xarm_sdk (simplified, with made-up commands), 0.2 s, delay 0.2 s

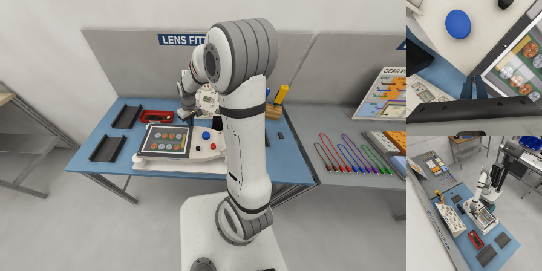R 517 136 102, 1 0 -100, -56 83 0, 8. Base. Head -8 51. Camera -1 139 641, 62 -9 -78, -14 -99 0
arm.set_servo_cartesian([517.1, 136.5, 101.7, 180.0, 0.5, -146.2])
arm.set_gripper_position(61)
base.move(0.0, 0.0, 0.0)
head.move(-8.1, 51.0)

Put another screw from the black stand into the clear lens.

arm.set_servo_cartesian([517.5, 136.4, 101.2, 180.0, 0.6, -146.2])
arm.set_gripper_position(177)
base.move(0.1, 0.1, 0.0)
